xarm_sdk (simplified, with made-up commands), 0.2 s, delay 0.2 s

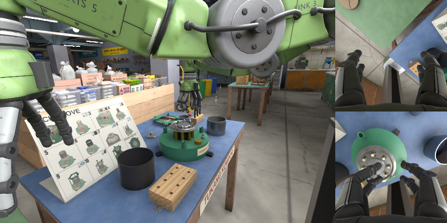R 441 -205 961, -1 1 -100, -46 -89 0, 42, tips 18 -29 147, 18 29 146, -18 29 147, -18 -29 146. L 383 472 1059, 0 0 -100, 64 -77 0, 126, tips 18 74 147, 18 -74 147, -18 -74 147, -18 74 147. Base. Camera 111 544 1186, 51 -82 -28, -85 -52 -4
right.set_servo_cartesian([441.4, -204.7, 960.6, -179.8, 0.6, -27.2])
right.set_gripper_position(284)
right.move_thumb(18.2, -28.6, 146.7)
right.move_index(18.4, 29.4, 146.3)
right.move_middle(-18.4, 29.0, 146.7)
right.move_ring(-18.4, -28.8, 146.0)
left.set_servo_cartesian([383.5, 471.6, 1059.2, 179.9, 0.0, 39.8])
left.set_gripper_position(850)
left.move_thumb(18.4, 74.0, 146.6)
left.move_index(18.4, -74.1, 146.5)
left.move_middle(-18.4, -74.1, 146.5)
left.move_ring(-18.4, 74.1, 146.5)
base.move(0.0, 0.0, 0.0)

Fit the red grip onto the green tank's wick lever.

right.set_servo_cartesian([507.9, -277.4, 975.4, -180.1, -0.2, -18.2])
right.set_gripper_position(282)
right.move_middle(-18.4, 29.1, 146.1)
right.move_ring(-18.4, -29.1, 146.1)
left.set_servo_cartesian([383.3, 471.3, 1059.4, 179.9, -0.1, 39.8])
base.move(-0.1, 0.1, 0.0)
